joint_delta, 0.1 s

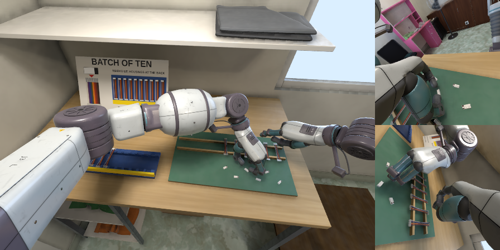R joints 119 81 -122 118 52 -16 0, 641 -370 88, 42 -10 -90, 57 80 17, 0, tips 44 96 117, 40 136 149, 7 50 81. L joints 92 9 -89 80 108 -69 -75, 571 -226 22, -4 -5 -100, 73 68 -6, 10, tips 24 -37 133, 26 -79 135, 9 -55 93. Torso joints 469. Base. Head 0 46. Camera 203 0 630, 70 0 -72, 0 -100 0

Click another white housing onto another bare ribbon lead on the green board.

Rt500500500i500500500m500500500 L493496498500494508503501t500500500i500500500m500500500 B500500500
